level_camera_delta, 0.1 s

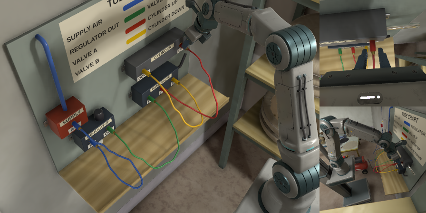R 99 869 1080, -33 89 32, 70 0 72, 27. Base. Camera 1179, -1 75 66, 100 1 0

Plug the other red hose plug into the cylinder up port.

R527470474499500500540 B500500500
